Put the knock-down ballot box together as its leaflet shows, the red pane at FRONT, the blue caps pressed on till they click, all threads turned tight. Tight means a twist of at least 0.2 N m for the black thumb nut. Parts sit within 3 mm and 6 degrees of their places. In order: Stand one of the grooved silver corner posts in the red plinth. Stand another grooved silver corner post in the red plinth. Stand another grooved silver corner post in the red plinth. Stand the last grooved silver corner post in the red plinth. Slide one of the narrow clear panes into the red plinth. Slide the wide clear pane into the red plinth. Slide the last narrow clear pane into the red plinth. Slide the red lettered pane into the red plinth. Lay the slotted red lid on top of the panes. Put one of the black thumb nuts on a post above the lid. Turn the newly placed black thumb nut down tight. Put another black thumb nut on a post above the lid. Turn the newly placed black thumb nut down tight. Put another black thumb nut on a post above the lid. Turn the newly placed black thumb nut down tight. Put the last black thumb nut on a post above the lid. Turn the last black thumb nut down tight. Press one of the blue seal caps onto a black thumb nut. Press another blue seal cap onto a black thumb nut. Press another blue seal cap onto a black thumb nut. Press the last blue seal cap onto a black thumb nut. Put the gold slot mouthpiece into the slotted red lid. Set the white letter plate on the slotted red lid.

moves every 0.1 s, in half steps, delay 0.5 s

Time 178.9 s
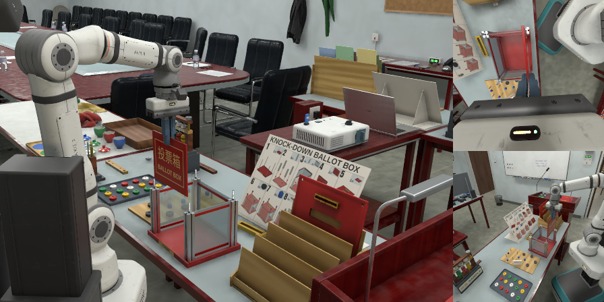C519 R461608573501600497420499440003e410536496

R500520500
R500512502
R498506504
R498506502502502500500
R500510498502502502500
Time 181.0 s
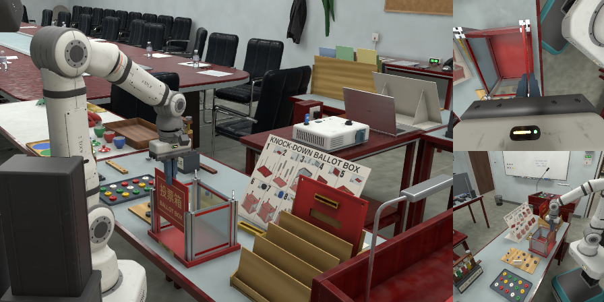C519 R461641572499600500419499441003e416535506

R500510500
R500502500
hold
hold
R500500500500500500529
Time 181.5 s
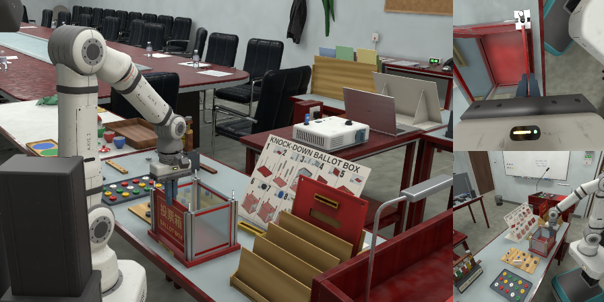C519 R461655572499600500419499441003e421536514

hold
hold
hold
hold
hold
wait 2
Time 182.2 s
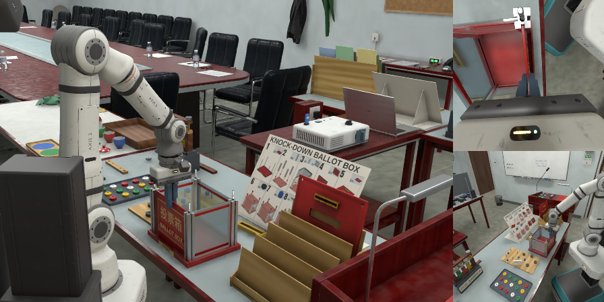C519 R461656572499600500419499441010e422536514

R500482500
R500452500
R502436498
R506438498500500498500
R522454497502504494500
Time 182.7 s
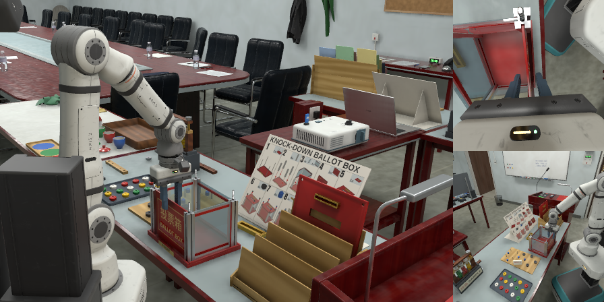C519 R461656572499600500419499441032e422536514

R544468494507506486500
R570480487511508478500
R591482480513510471500
R603484474513512467500
R609482469513512465500
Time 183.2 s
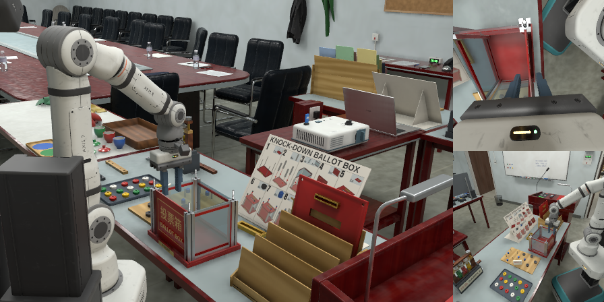C519 R463642571501600501419502442032e416535506

R609480463512510463500
R608480457512508461500
R606478454512508461500
R604476450510506462500
R600474444510504462500
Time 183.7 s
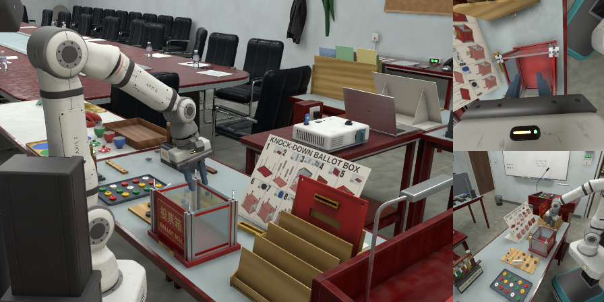C519 R487637566527596511418529451032e412536503

R596472440510502462500
R589472436510498462500
R585474434510496462500
R575476431510492462500
R565478429512488463500
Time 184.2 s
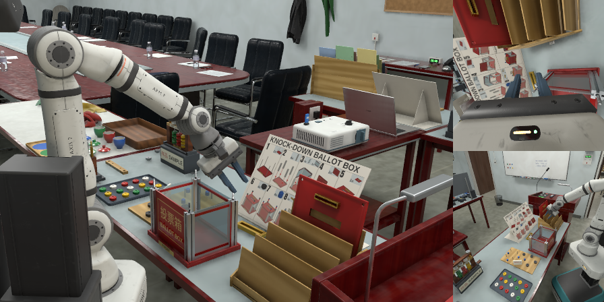C519 R516631554558579519430560461032e411536505

R551486434517484467500
R538494442519482471500
R528502451521480477500
R522508459525480481500
R525514471525480485500
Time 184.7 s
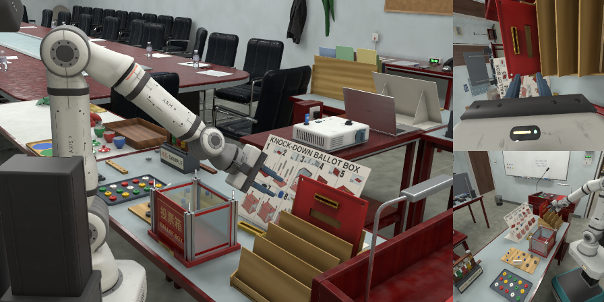C519 R537625537579553530457584466032e418535508

R529516485524484489500
R538516500518488493500
R545518512512492496500
R549516522508496498500
R547514530504498498500
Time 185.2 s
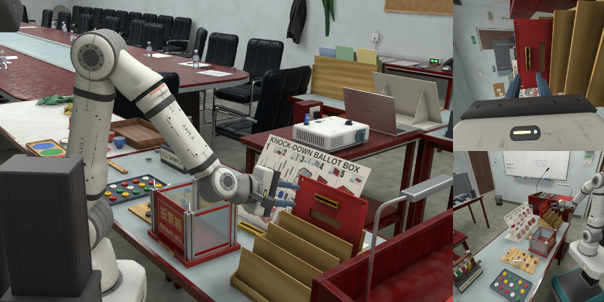C519 R545625524580527554481596480032e439538504

R535508525
R516504511
R502500502
hold
hold
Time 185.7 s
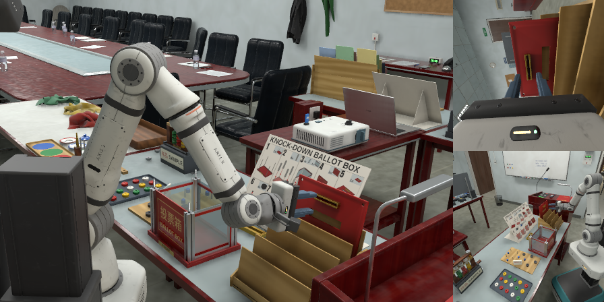C519 R557630528577518562486598489032e457544501

R510502508
R519504515
R525506521
R523506519
R523506519
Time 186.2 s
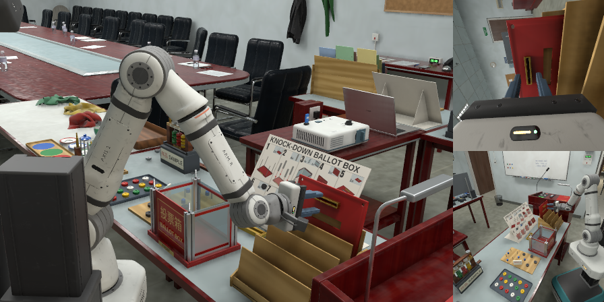C519 R559630530577518561486598489032e459545502

R523502517
R512502509
hold
R500500500
hold
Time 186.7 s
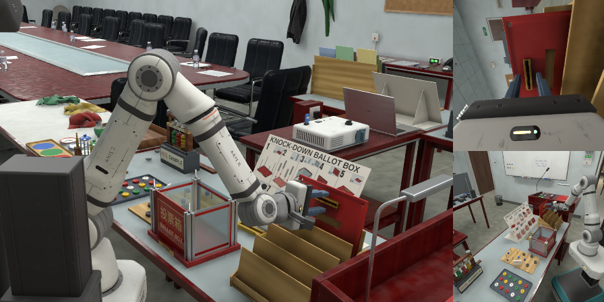C519 R565632534577518561486598489032e464547504

R500500500502500500468
hold
hold
hold
hold
hold
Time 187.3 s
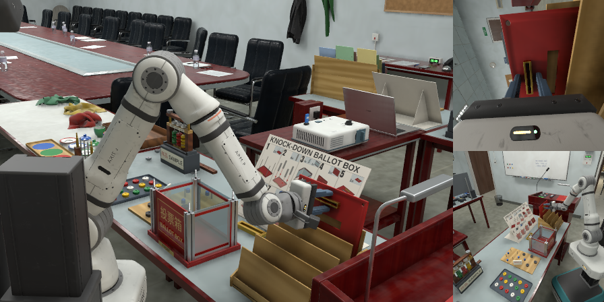C519 R567632536577518562486598489031e465547504

R500496502
R502482502
R506462504500500500500
R508436508
R510414510
R512402511
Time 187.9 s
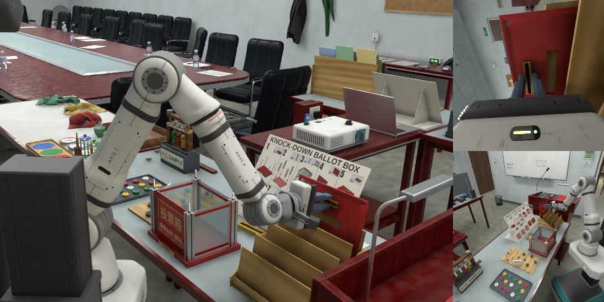C519 R567632536577518562486598490015e465547504

R514402509
R512418509500502498500
R508434512498504498500
R511438520494512498500
R515436527490520498500
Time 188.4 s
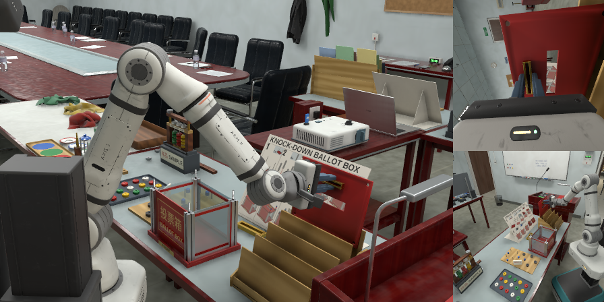C519 R569614538577518562485598489015e454542506

R509446536490524500500
R501460536490524504500
R493472534490522508500
R483484535493520512500
R474498539493518518500
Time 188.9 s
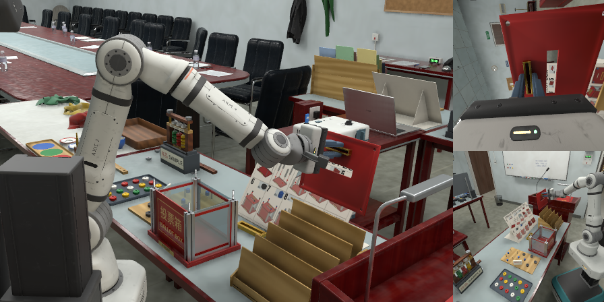C519 R573595542582520554485598486015e443539509

R464506546491516522500
R450520550489514528500
R438534555487510533500
R428542557487506535500
R422548555490502536500
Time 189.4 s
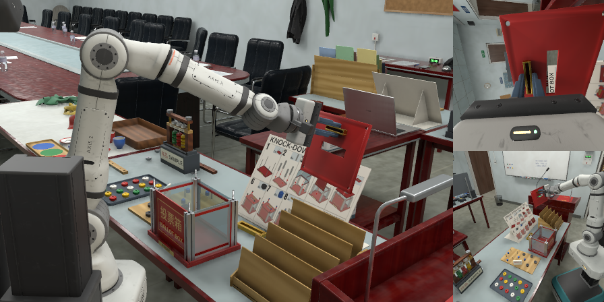C519 R570589552588533534472594481015e434537512

R418550553488500537500
R416552550488496537500
R412552548488494537500
R410550546488492537500
R408548542487490535500
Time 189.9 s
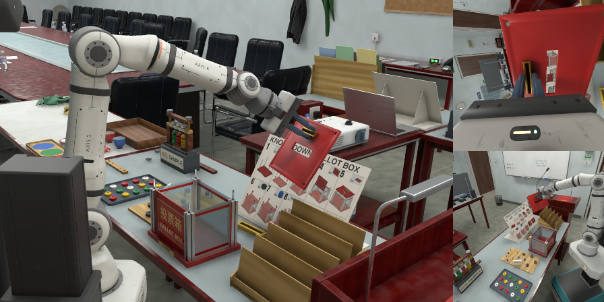C519 R553598566576561521443579475015e428536514

R408548540487490535500
R405546536487488535500
R405544534487486535500
R405544528487486535500
R405546526485486535500
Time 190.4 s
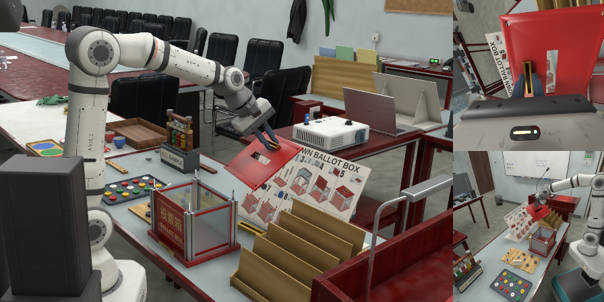C519 R529612579551585515423552463015e428536516

R407548524485486535500
R415548520487486531500
R434546513491490524500
R454542506493492518500
R476542503
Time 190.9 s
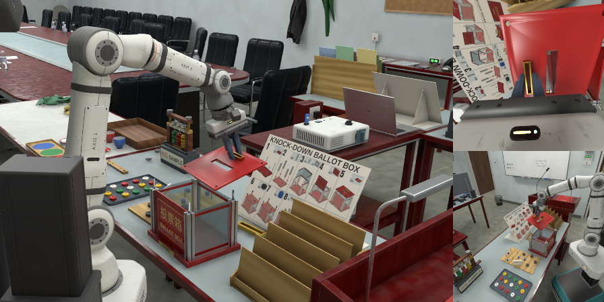C519 R503624587520598507417521449015e429537520

R490536500498498504500
R496520500
R500506500
hold
R500498498498500502500
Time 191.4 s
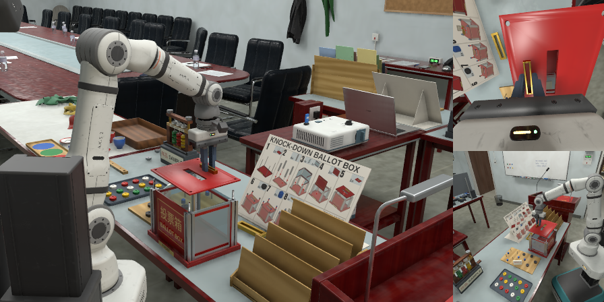C519 R487636591501600500420501441015e432538525

hold
hold
R500504498
R500508498500502500500
R500508500
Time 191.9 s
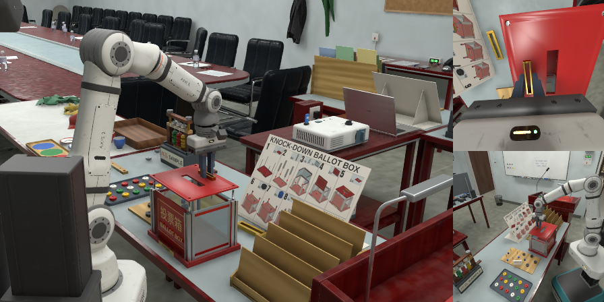C519 R486639591500600500420500440015e433538527

R500506500
R500506500500500502500
R500508500
hold
hold
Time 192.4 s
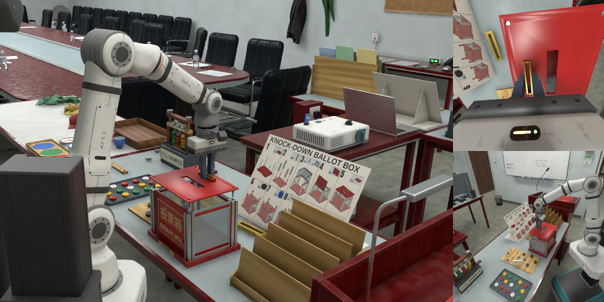C519 R486640590500600500419500441015e433538527

hold
R500516498
R500534498500500500500
R500532500
R500518500
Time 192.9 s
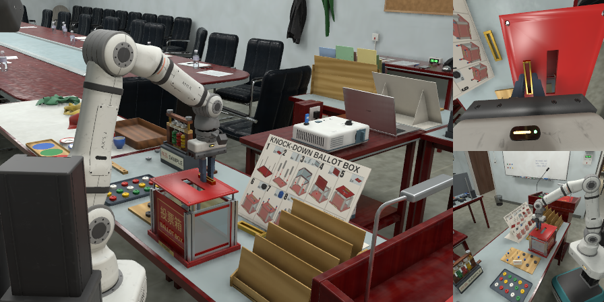C519 R486642590499600500419499441015e434539528

R500506500
hold
hold
R500500500500500500527
hold
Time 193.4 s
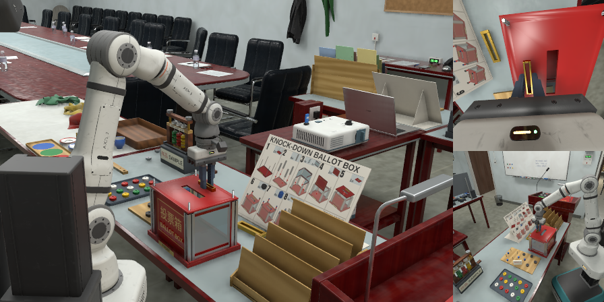C519 R486648590500600500419500441015e436540530

hold
hold
hold
hold
R498496500
R498476498500498500500
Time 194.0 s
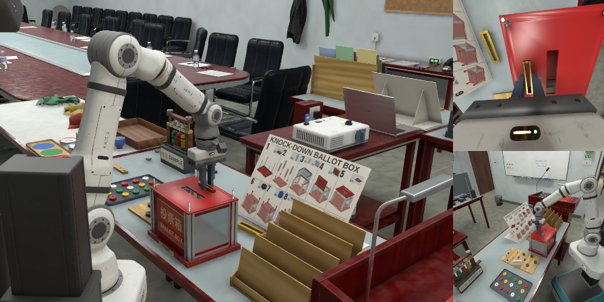C519 R486649590500600499419500441022e436540530

R498456500500494500500
R492452506500484500500
R481462513500474500500
R465470521500468500500
R449474530500466500500
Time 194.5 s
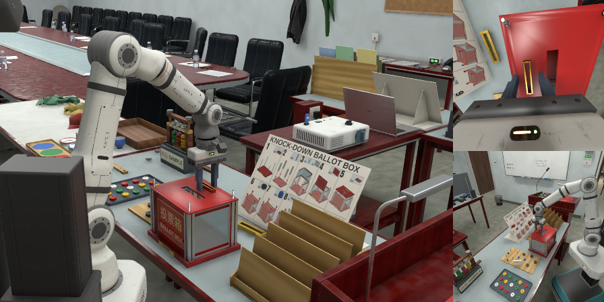C519 R486648590500600499419499441042e435539529

R432480543500466500500
R416486554500468502500
R410494556500468502500
R414500554500468500500
R422508549500466500500
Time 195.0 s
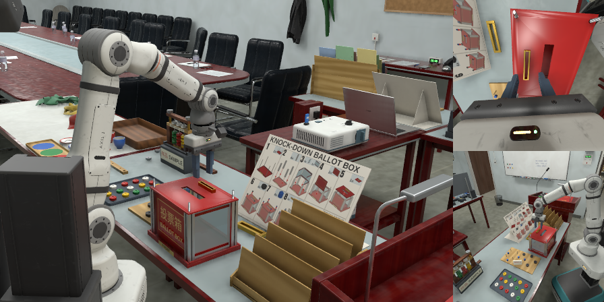C519 R480637594500600500433500425042e430538526

R432518543500464502500
R442530538500462502500
R447540534502462502500
R451552528502462502500
R459560524500462500500
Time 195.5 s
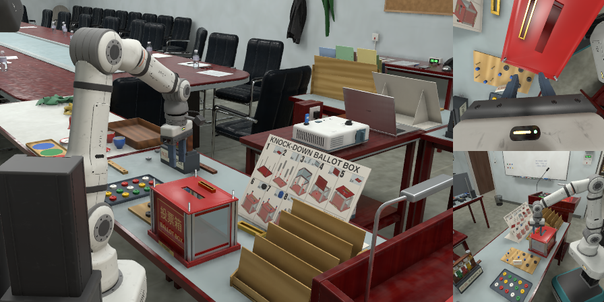C519 R458635607500600499459499409042e426538530

R467572521500462500500
R473582519500462500500
R479592513500462500500
R486598509500464502500
R492592504500470502500
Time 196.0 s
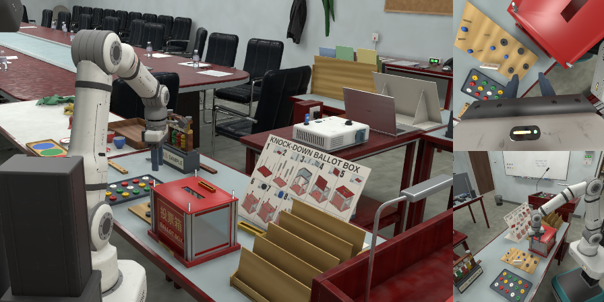C519 R443645616500600499494499400042e424541539

R496578502502478500500
R498544500
R500514498
R500500500500500500500
hold
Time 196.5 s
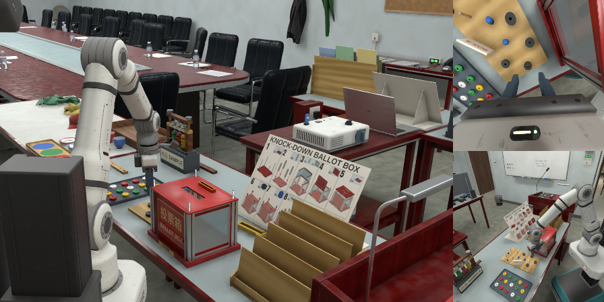C519 R437669620500600498529499404042e426548555

R500502500
R500512498
R500524500
R500530502
R500530500
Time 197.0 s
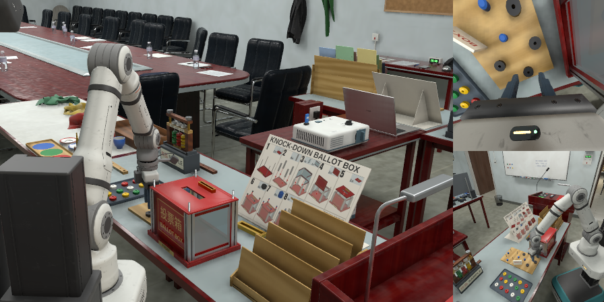C519 R437678620500600499535499406042e426550559

R500530498
R498528498
R500516500
R500506500
R500500500
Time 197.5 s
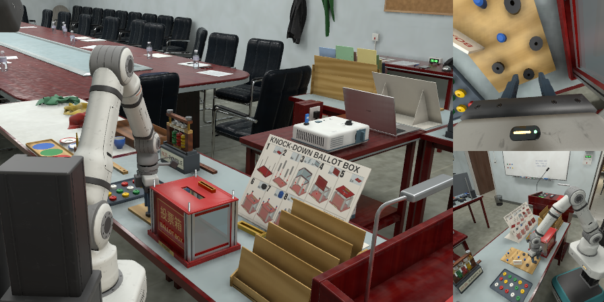C519 R437683620500600499535499406042e427552563

hold
R500500500500500500460
R500500500500500500460
R500500500500500500460
R500498500500500500461
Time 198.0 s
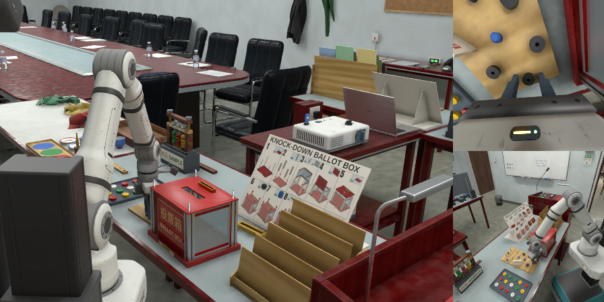C519 R437688620500600499535499406042e427554565

hold
R500500500
R500496500
R500470500
R500438500500498500500
R500412496500490500500
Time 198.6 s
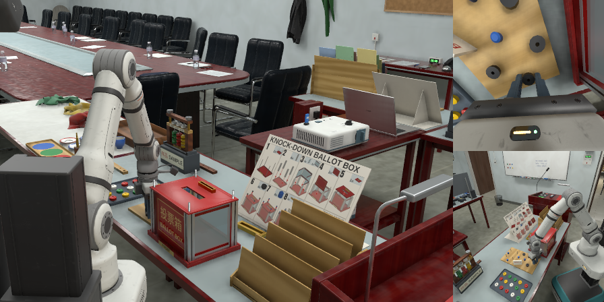C519 R437687620500600499535499406026e427554565

R502398496500480500500
R506392492500472500500
R507394486500468500500
R511396480500466500500
R515400473498464500500
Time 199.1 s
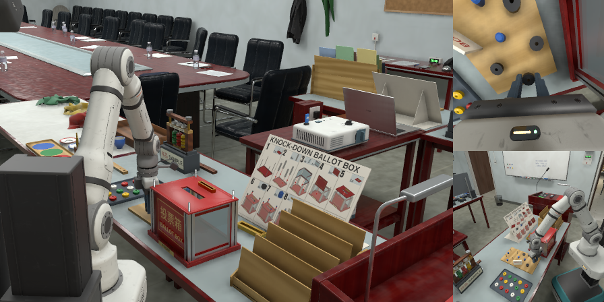C519 R437678620500600499537499407026e426549557

R520412463498464500500
R524422457500464500500
R528434449500464500500
R532444443498462500500
R537456436498462500500
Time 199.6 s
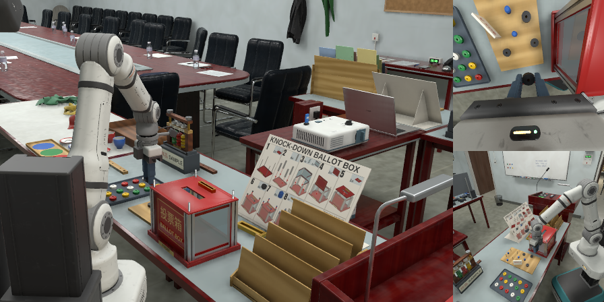C519 R439650616500600500561500421026e423540537

R541468428500464498500
R545480420500464498500
R548490414498464500500
R550500410498470500500
R552506408498476498500
